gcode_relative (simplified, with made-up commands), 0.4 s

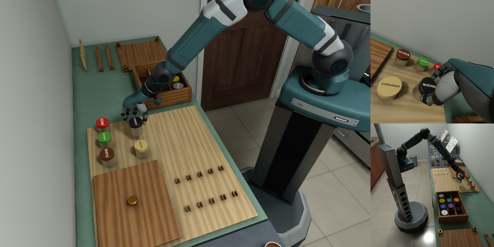R 456 -532 116, 10 2 -99, 46 -89 3, 30, tips 15 15 125, 15 77 125, 6 44 70. Base. Camera 921 7 767, -60 -40 -70, -56 83 1

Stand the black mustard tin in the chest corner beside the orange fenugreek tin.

G91 G1 X-48.4 Y-23.3 Z45.2 A0.3 B0.0 C-4.6 S15.1
M100 (middle) 0.0 1.1 -2.2
